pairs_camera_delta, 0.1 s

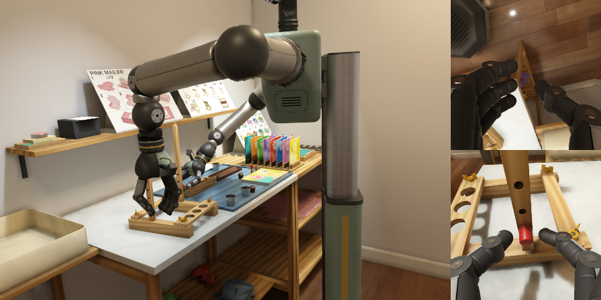R -174 146 1510, -39 60 -70, -89 -4 46, 28, tips 0 -24 145, 23 101 130, 0 22 147, -23 101 131. L -167 145 903, 6 97 22, -82 17 -55, 18, tips 0 19 145, 23 -18 147, 0 -17 146, -23 -18 147. Base. Camera 560, -6 -98 -21

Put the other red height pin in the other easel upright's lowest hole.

R: position x=+9 y=-12 z=+30 rotation rx=+1.8 ry=-1.5 rz=+0.6 grip=+1 thumb thumb_x=+0 thumb_y=+0 thumb_z=+0 index index_x=+0 index_y=+1 index_z=-1 middle middle_x=+0 middle_y=+1 middle_z=+0 ring ring_x=+0 ring_y=+2 ring_z=-2 | L: position x=+0 y=+0 z=+0 rotation rx=+0.0 ry=+0.0 rz=+0.1 grip=+1 thumb thumb_x=+0 thumb_y=-1 thumb_z=+0 index index_x=+0 index_y=+0 index_z=+0 middle middle_x=+0 middle_y=+0 middle_z=+0 ring ring_x=+0 ring_y=+0 ring_z=+0 | base forward=+0 left=+0 turn_left=+0.0
